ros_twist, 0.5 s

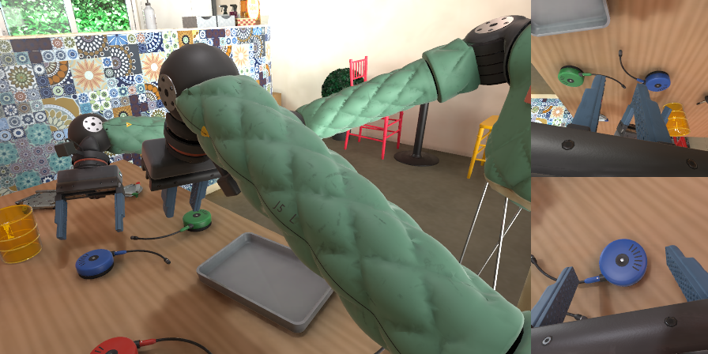R 1027 -137 874, 0 73 -69, 100 0 0, 92. L 843 11 977, 21 -40 -89, 94 34 7, 30. Camera 813 484 1225, -19 -89 -41, -97 22 -3

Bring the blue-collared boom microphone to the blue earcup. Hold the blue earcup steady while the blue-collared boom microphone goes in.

right_twist: {linear: {x: 0.000, y: -0.043, z: 0.104}, angular: {x: 0.00, y: 0.00, z: 0.00}}
right_gripper: {position: 0.092}
left_twist: {linear: {x: 0.000, y: 0.000, z: 0.000}, angular: {x: 0.00, y: 0.00, z: 0.00}}
left_gripper: {position: 0.030}
